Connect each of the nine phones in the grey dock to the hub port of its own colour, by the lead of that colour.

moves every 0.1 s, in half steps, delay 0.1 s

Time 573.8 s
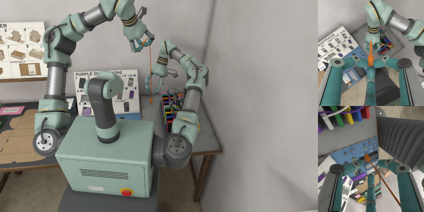C540 R496670481473587458448451431038t500473647i523513647m477514647e544623442 L484599464525587543597475495009t500514633i513492632m492496630e408581434

R483536480498500502500t500506500i495497500m505497500
R479548476t500503499i497498499
R479550476t500505498i494497498m505497498
R481542480t500503500i497498500m503498500
R486526486t500503499i496498498m504497498
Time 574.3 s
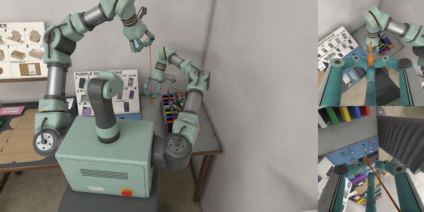C540 R493678478472586458448450431022t500481646i516509646m484510646e547628443 L484599464525587543597475495009t500514633i513492632m492496630e408581434

Rt500505498i493496497m507496497
Rt500499500i501500500m500500501
Rt500502501i500500501m501500501
R500498496i500500502m501500502
Rt500503501m503498501
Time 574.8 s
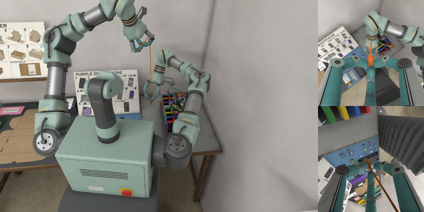C540 R491681477472586458448450431016t500484646i513508646m487508646e547630443 L484599464525587543597475495009t500514633i513492632m492496630e408581434

Rt500504500i497498500m504498500
Rt500505500i496498500m505497500
Rt500505500i496498500m505497500
Rt500505500i496498500m505497500
Rt500501500i496497500m505497500
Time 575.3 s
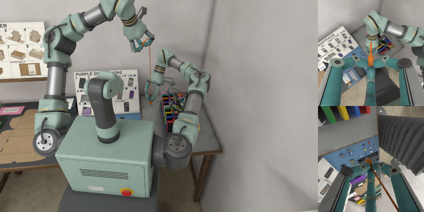C540 R492681477472586458448449431005t500490647i510506647m492505647e548630443 L484599464525587543597475495009t500514633i513492632m492496630e408581434

Rt500499500i495497500m506496499
Rm507496499
Ri493497498
Ri491497498 Lt500496498i496505497m501500500
Rt500502499i492498498 Lt500496497i495506496m502501499
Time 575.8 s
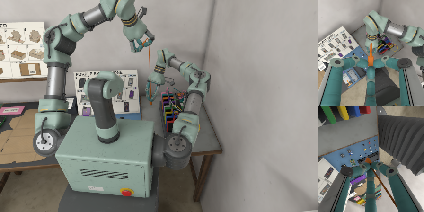C540 R492681477472586458448449431003t500489647i509503649m494502649e548630443 L484599464525587543597475495009t500514633i513492632m492496630e408581434

Rt500506498i490497495m511495494 Lt500495497
Rt500509496i486494492m516493491
Rt500511495i484493490m519491489 Li494506496
Rm518492489
hold
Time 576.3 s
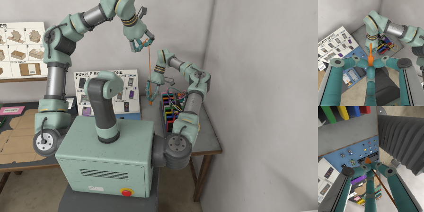C540 R492681477472586458448449431000t500493646i509502649m494501649e548630443 L484599464525587543597475495008t500514633i513492633m493496629e408581434

Rt500505497i487496493m514495492
Rt500506497i486495492m515494491
Ri485495492m516493491
Rt500507496i484494491m517493490
Rt500508496i483493490m518492489
